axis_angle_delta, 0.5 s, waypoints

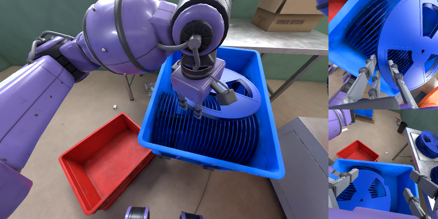R 699 -85 992, 23 61 -76, 97 -22 11, 128. L 511 -72 785, 24 -19 -95, 76 -57 31, 31. Camera 262 7 1061, 62 6 -78, 9 -100 0

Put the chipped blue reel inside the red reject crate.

right position: 0.0 0.0 0.0
left position: 3.2 16.5 9.2; rotation: -0.07 -0.14 0.99 9.8; gripper: 0.0
